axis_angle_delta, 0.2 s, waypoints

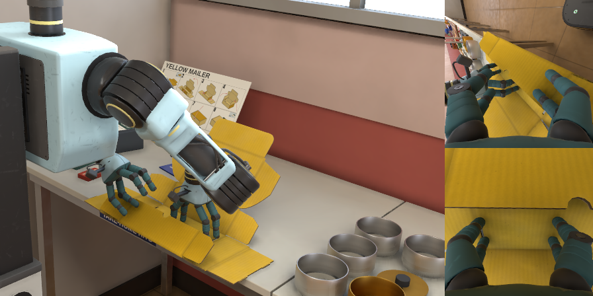R 416 -62 795, 1 0 -100, 1 100 0, 104, tips 19 -60 131, 19 60 131, -19 59 131, -19 -60 131. L 335 69 857, 13 -75 -65, -12 64 -76, 81, tips 19 49 131, 19 -49 132, -19 -49 132, -19 32 130. Base. Camera -592 -978 1520, 72 60 -35, 65 -76 6

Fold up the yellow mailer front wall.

right position: -0.2 0.0 -1.0; rotation: -0.03 0.47 0.88 0.7; gripper: 10.1; thumb: 0.0 0.2 0.1; index: 0.0 0.0 0.0; middle: 0.0 -0.1 0.0; ring: 0.0 0.3 0.1
left position: 0.9 -0.3 -1.2; rotation: 0.95 -0.19 -0.26 1.3; thumb: 0.0 0.0 0.0; index: 0.0 0.0 0.0; middle: 0.0 0.0 0.0; ring: 0.0 1.6 0.2
base: 0.0 0.0 0.0
